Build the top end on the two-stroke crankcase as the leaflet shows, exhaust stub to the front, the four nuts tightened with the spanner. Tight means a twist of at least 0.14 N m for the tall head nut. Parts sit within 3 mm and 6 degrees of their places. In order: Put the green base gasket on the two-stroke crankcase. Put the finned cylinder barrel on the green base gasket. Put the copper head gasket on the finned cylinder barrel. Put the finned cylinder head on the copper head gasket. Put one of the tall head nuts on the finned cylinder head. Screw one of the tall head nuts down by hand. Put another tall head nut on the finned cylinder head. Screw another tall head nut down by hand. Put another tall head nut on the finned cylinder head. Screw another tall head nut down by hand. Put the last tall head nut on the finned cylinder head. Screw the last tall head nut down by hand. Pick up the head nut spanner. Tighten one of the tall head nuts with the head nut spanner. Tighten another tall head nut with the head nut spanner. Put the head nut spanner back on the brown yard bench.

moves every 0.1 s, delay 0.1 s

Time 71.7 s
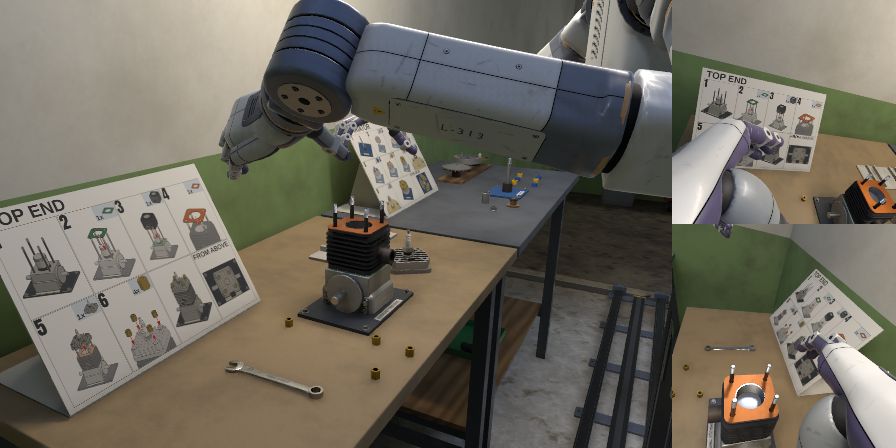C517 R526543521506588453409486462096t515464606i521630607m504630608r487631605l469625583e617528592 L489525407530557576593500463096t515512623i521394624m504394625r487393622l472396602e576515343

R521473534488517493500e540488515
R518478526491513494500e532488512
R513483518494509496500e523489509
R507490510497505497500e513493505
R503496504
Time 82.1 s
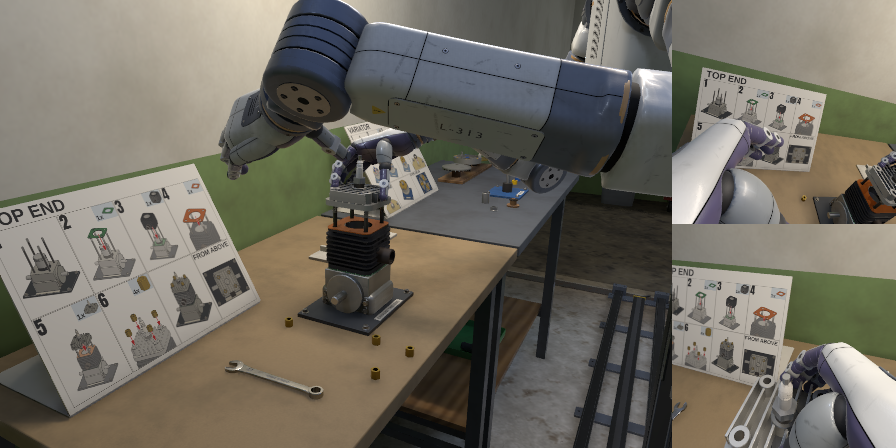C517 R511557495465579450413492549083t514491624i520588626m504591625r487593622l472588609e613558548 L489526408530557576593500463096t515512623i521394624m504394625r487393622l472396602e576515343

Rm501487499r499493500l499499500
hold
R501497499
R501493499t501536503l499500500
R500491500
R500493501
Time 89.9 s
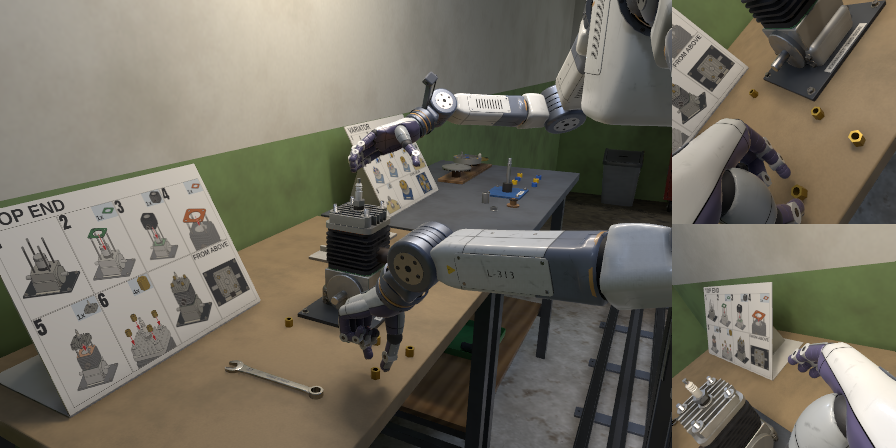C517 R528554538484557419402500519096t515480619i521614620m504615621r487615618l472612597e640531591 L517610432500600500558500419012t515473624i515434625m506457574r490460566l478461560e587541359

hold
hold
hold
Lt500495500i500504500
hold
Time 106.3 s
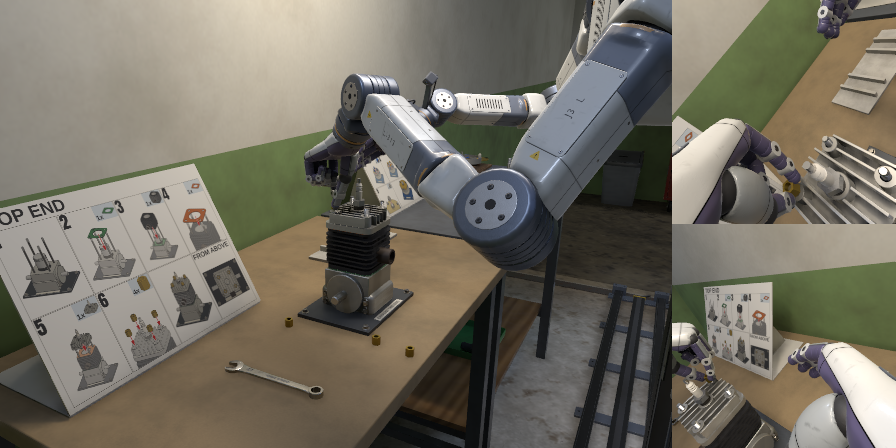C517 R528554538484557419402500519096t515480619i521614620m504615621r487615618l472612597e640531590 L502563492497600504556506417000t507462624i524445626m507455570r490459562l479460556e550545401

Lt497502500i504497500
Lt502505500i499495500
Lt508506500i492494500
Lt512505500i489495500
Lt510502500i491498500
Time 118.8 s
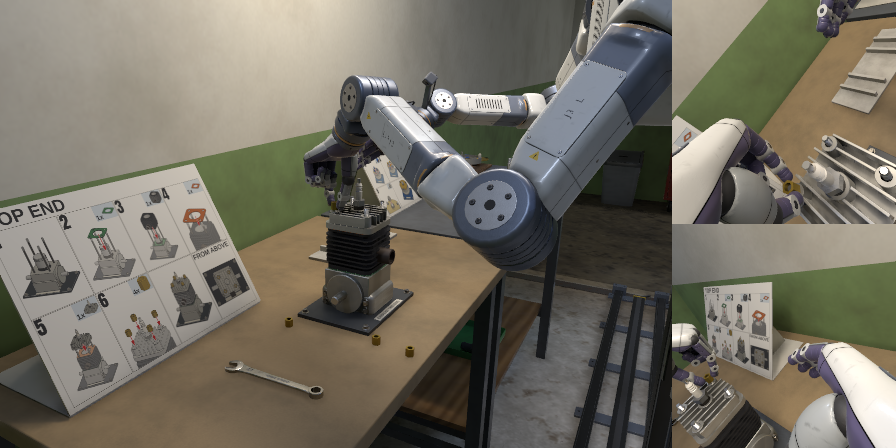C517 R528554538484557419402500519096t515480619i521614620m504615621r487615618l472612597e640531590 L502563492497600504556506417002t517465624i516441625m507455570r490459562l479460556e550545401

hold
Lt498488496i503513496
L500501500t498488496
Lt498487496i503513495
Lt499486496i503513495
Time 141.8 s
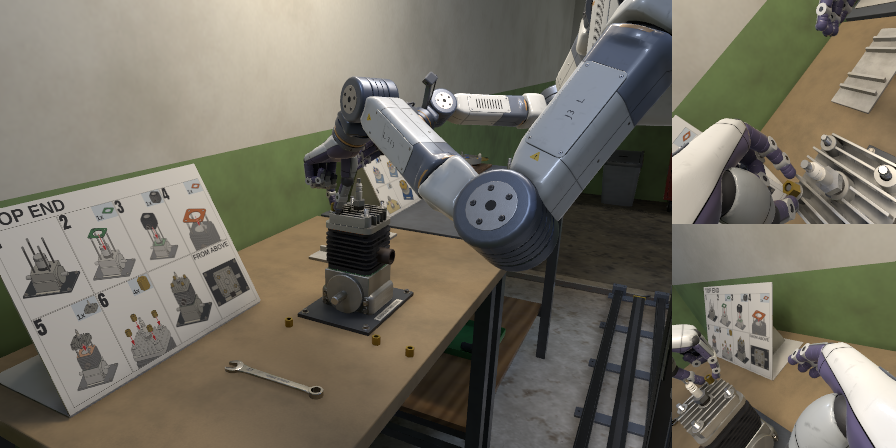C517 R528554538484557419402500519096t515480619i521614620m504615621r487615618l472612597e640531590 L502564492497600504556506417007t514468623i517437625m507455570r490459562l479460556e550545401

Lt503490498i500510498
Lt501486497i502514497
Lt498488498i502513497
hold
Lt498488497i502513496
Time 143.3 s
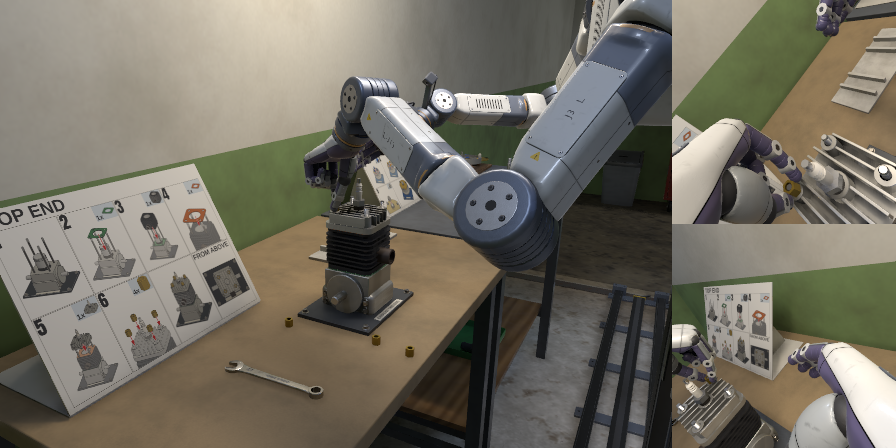C517 R528554538484557419402500519096t515480619i521614620m504615621r487615618l472612597e640531590 L502564492497600504556505417000t505462624i527444625m507455570r490459562l479460556e550545401

Lt504505500i496494500
Lt510506500i491494500
Lt511505500i489496500
Lt508500500i493501500
Lt504493499i497507499
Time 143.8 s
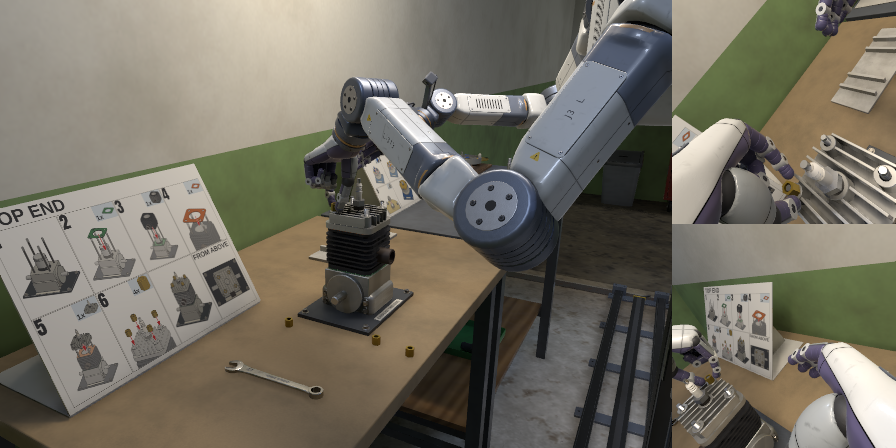C517 R528554538484557419402500519096t515480619i521614620m504615621r487615618l472612597e640531590 L502564493497600504556506417007t515469624i516437625m507455570r490459562l479460556e550545401

Lt502487498i501513498
Lt501486497i502514497
Lt498488497
Lt498488496i503513496
hold
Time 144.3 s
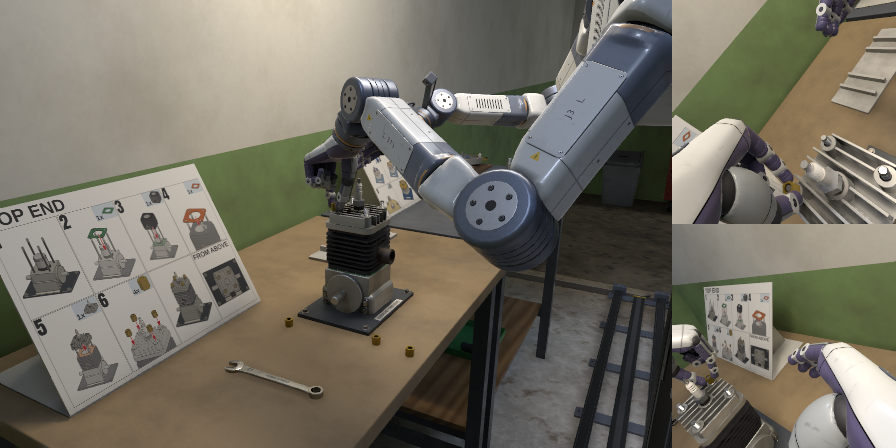C517 R528554538484557419402500519096t515480619i521614620m504615621r487615618l472612597e640531590 L502564493497600504556506417001t515465624i516441626m507455570r490459562l479460556e550545401

Lt498487496i503513495
Lt499486496i503513495
Lt499485496
Li503513496
Lt500485497
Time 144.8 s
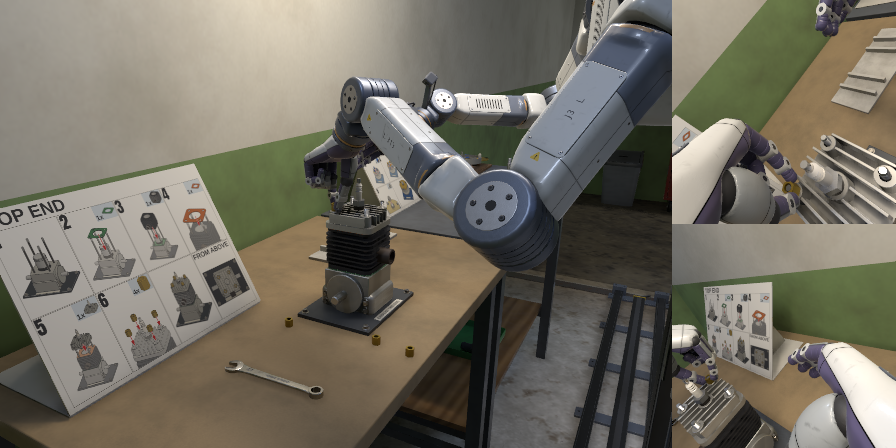C517 R528554538484557419402500519096t515480619i521614620m504615621r487615617l472612597e640531590 L502564492497600504556506417000t512464624i521443626m507455570r490459562l479460556e550545401

Li500513496
Lt494498499i503498500
Lt493501499i505494501
Lt494502499i503494501
Lt501503499i499493500
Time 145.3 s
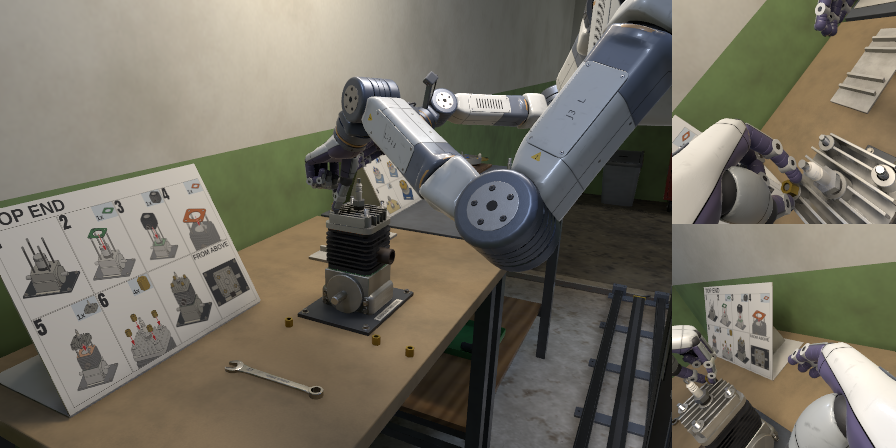C517 R528554538484557419402500519096t515480619i521614620m504615621r487615617l472612597e640531590 L502564492497600504556505417000t504464624i527443625m507455570r490459562l479460556e550545401

Lt508505500i493494500
Lt511505500i489495500
Lt510502500i491499500
Lt506496499i496505499
Lt502489498i500511498
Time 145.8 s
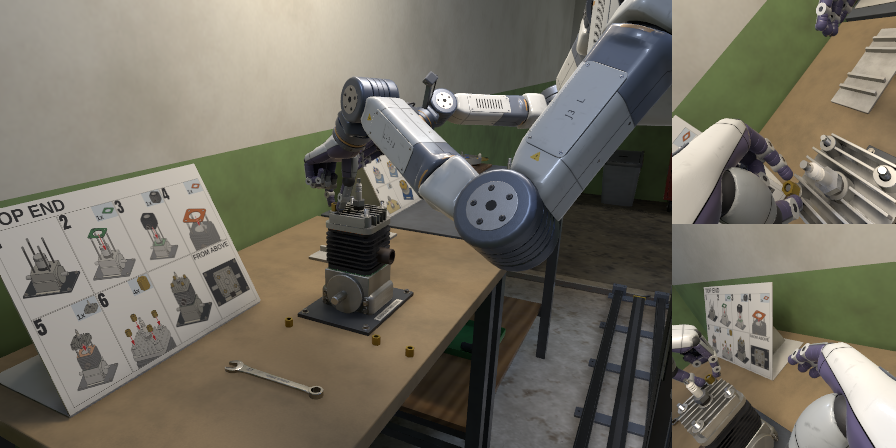C517 R528554538484557419402500519096t515480619i521614620m504615621r487615618l472612597e640531590 L502564493497600504556506417005t516468624i516439625m507455570r490459562l479460556e550545401

Lt501486497i502514497
Lt498487497
hold
Li502512496
Lt499488496
Lt499487496i503512496
hold
Lt498487496
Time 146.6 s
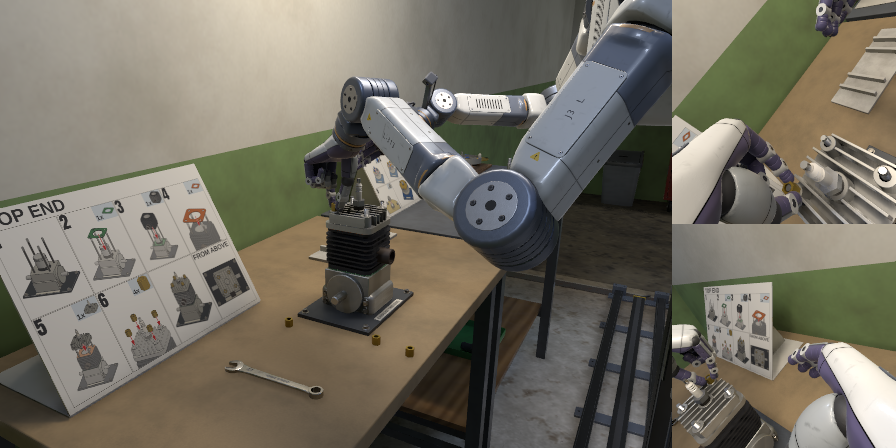C517 R528554538484557419402500519096t515480619i521614620m504615621r487615617l472612597e640531590 L502564493497600504556506417001t515465624i518442626m507455570r490459562l479460556e550545401

Lt498487496
Li501513495
Lt496499500i502500500
Lt495502500i503497500
Lt496503500i503496500
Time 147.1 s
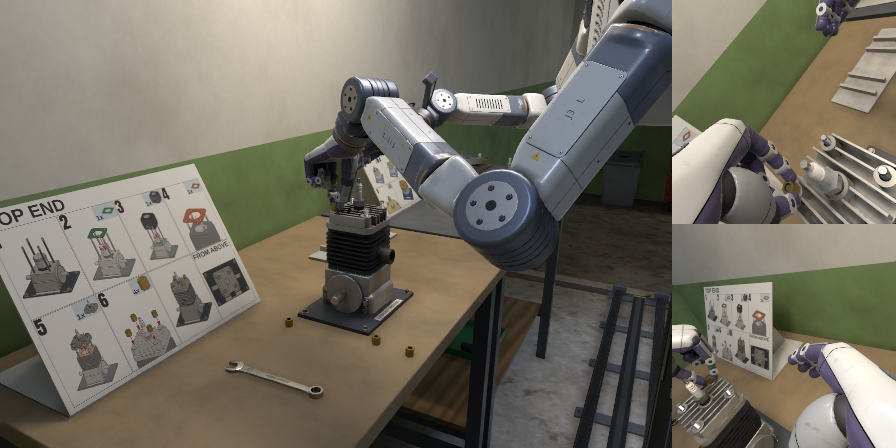C517 R528554538484557419402500519096t515480619i521614620m504615621r487615618l472612597e640531590 L502564492497600504556506417002t512465624i520442626m507455570r490459562l479460556e550545401

Lt500503499i500497499
Lt504503500i497497500
L500500500t506502500i494498500
Lt506501500i494499500
Lt504497499i497503499
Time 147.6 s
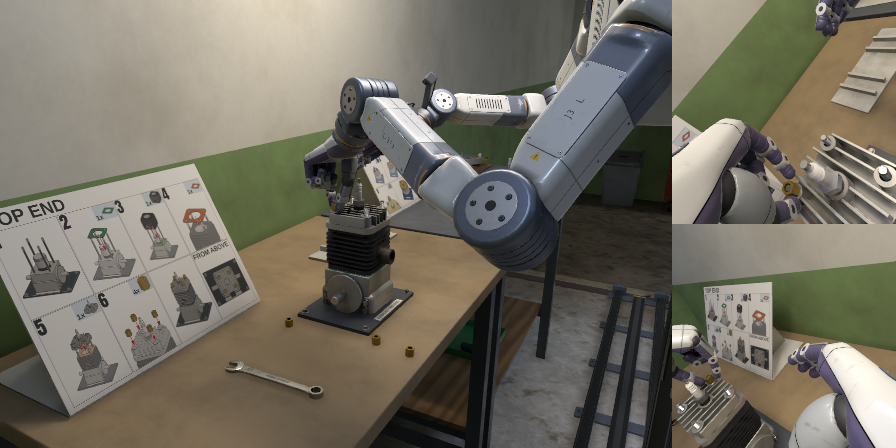C517 R528554538484557419402500519096t515480619i521614620m504615621r487615618l472612597e640531590 L502564493497600504556506417008t514469624i518437626m507455570r490459562l479460556e550545401

Lt502491498i500509498
Lt501486497i502514497
Lt498487497i502513497
hold
hold
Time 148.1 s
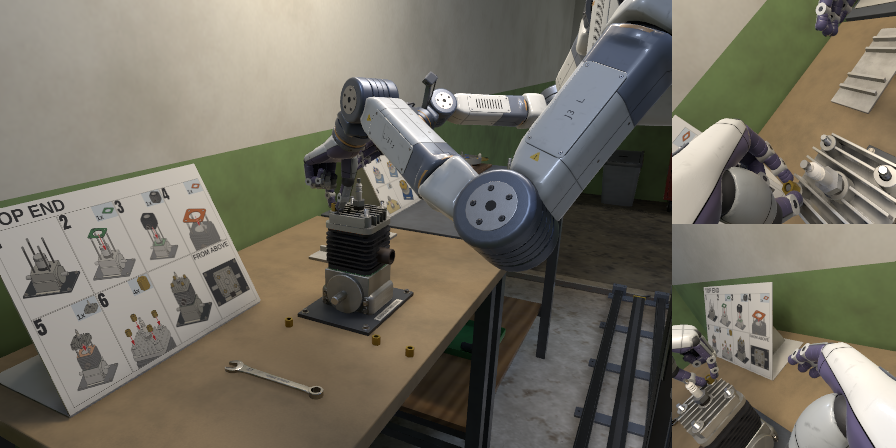C517 R528554538484557419402500519096t515480619i521614620m504615621r487615618l472612597e640531590 L502564493497600504556506417001t515465624i516442625m507455570r490459562l479460556e550545401

hold
Lt499488496i502512496
hold
Lt499487496i503512496
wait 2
Lt498499500i501500500
Lt498502500i500497500
Lt498504500i501495500
Li500496500
Lt501502500i499497500
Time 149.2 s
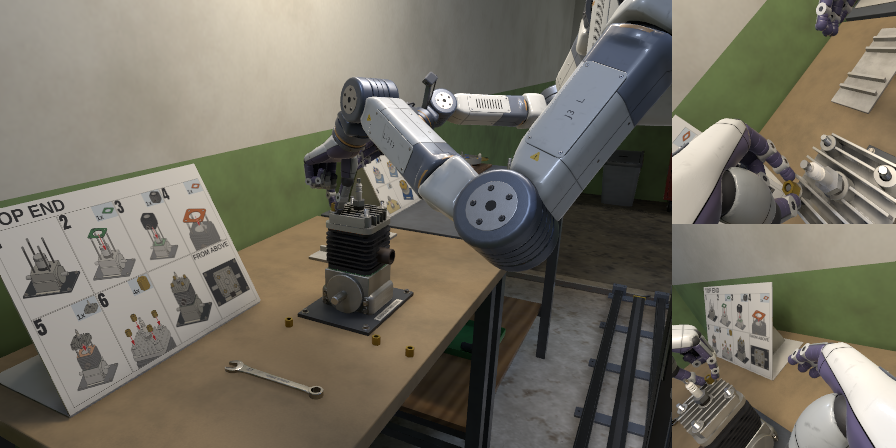C517 R528554538484557419402500519096t515480619i521614620m504615621r487615617l472612597e640531590 L502564493497600504556506417005t513468624i519438626m507455570r490459562l479460556e550545401

Lt503501500i497499500
Lt504501500i496500500
Lt503498499i498502499
Lt502493499i500507499
Lt501488497i502512497
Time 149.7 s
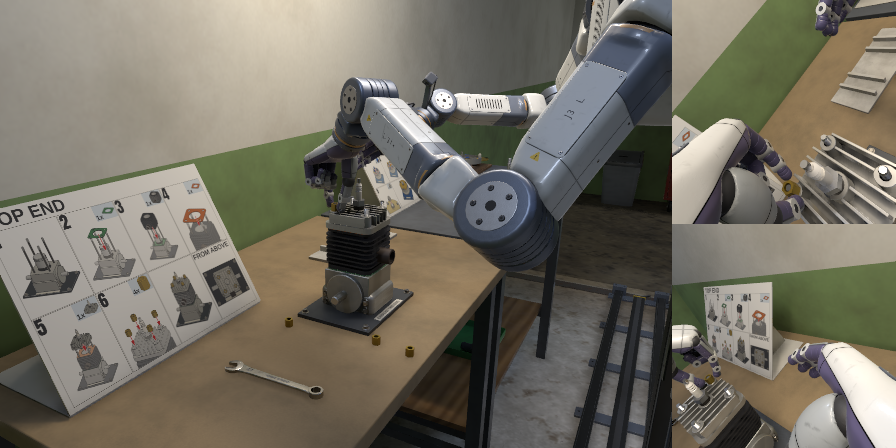C517 R528554538484557419402500519096t515480619i521614620m504615621r487615617l472612597e640531590 L502564493497600504556506417006t517468624i515438625m507455570r490459562l479460556e550545401

Lt501486497i502514497
Lt498488497
hold
hold
hold
Lt499488496
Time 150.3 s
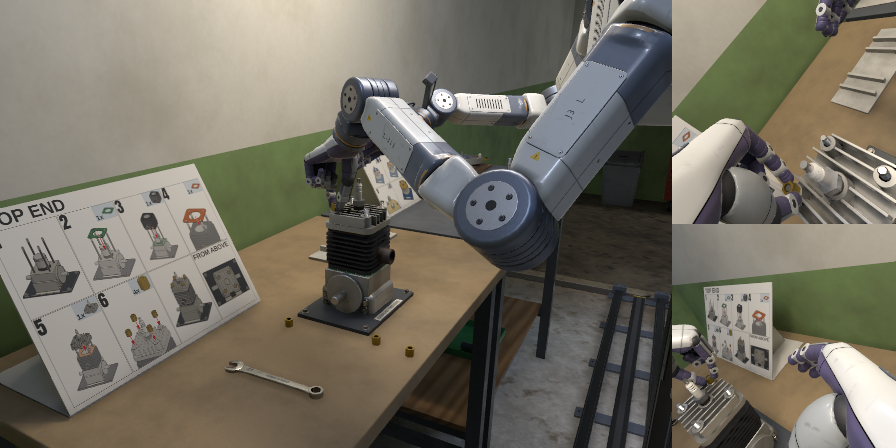C517 R528554538484557419402500519096t515480619i521614620m504615621r487615617l472612597e640531590 L502564493497600504556506417001t515465624i516442626m507455570r490459562l479460556e550545401

Li502512496
hold
hold
hold
Lt502491497i502508497
Lt501498499i501501499
Lt500504500i500495500
hold
Lt500503500
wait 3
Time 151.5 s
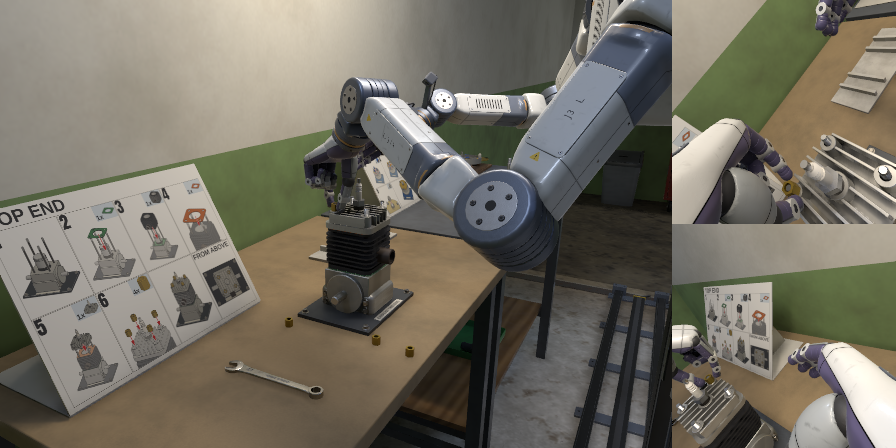C517 R528554538484557419402500519096t515480619i521614620m504615621r487615617l472612597e640531590 L502564492497600504556506417008t515469624i516437626m507455570r490459562l479460556e550545401

Lm500500502r500500501
Li499500500m499500502r500502503l500501503
Lm499500502r500502504
Lt500504501i499497500m500500502r500501503
Ll500500501
Lr500499501
Lm500501501
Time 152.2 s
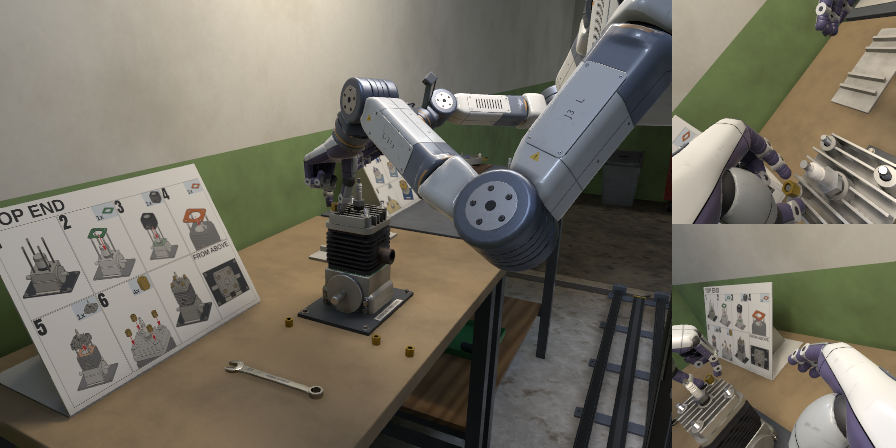C517 R528554538484557419402500519096t515480619i521614620m504615621r487615618l472612597e640531590 L502564493497600504556506417013t515473625i515434626m507455573r490460566l478461559e550545401

L499495499
L497484497
L491479492500502500500m500501501
L481488484500506500500
L474503478499511499500
L476515479499516499500
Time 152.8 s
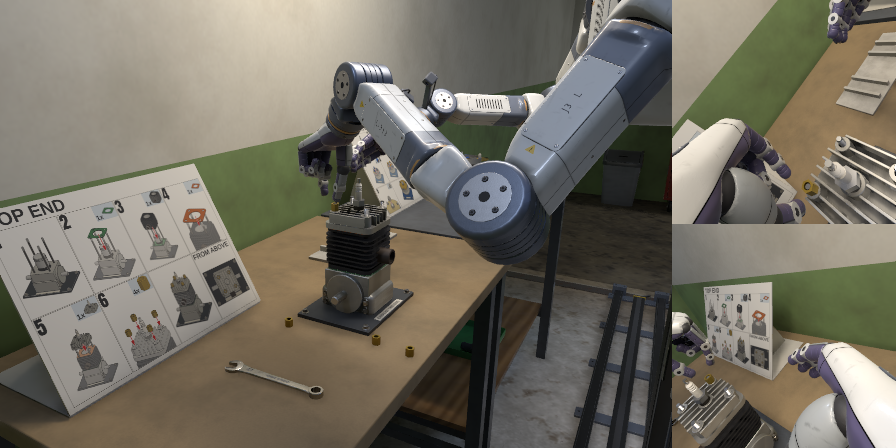C517 R528554538484557419402500519096t515480619i521614620m504615621r487615618l472612597e640531590 L497558488497600504551505414012t515473625i515434626m507457575r490460566l478461559e546541398

L482520484499519499500
L486522488499521500500
L487521490499521500500
L487522490499521500500
L486522489499520500500
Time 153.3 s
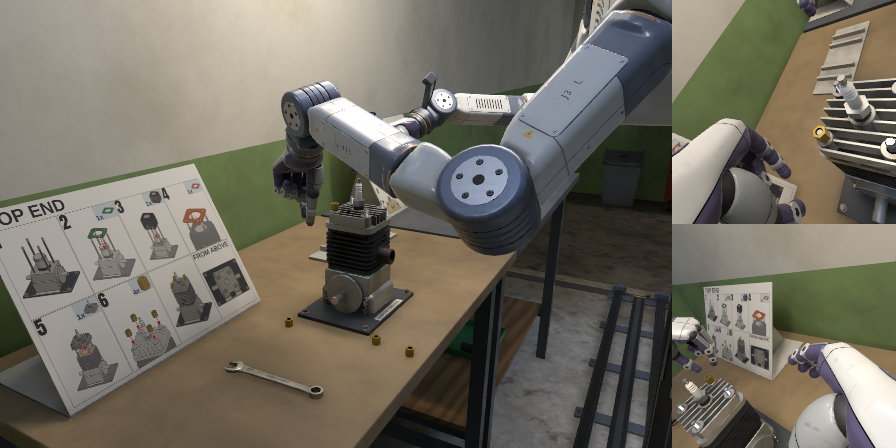C517 R528554538484557419402500519096t515480619i521614620m504615621r487615618l472612597e640531590 L488568481499600503520503402012t515473625i515434626m507457575r490460566l478461559e542537396

L486523488498520500500
L487526489498519500500
L489537490498518499500
L491547493499515499500
L495551496500509500500
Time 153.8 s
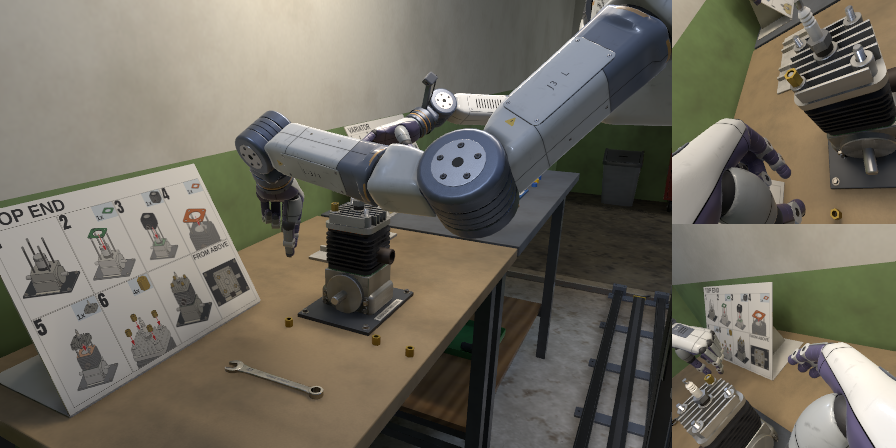C517 R528554538484557419402500519096t515480619i521614620m504615621r487615618l472612597e640531590 L482583475501600500487500401012t515473625i515434626m507457575r490460566l478461559e538534403

L498548499500504501500
L500542499
L500530500
L500516499
hold
